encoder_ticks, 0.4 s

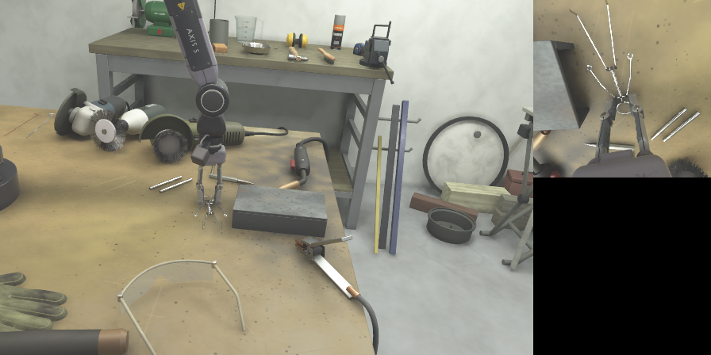R joints -8 64 97 0 19 88, 453 62 17, 0 0 -100, -98 -18 0, 20. Camera 552 -691 424, 1 90 -43, 100 3 8
1958,2777,3147,2043,2268,3046,20

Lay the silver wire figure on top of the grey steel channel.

1958,2756,3156,2041,2279,3049,0
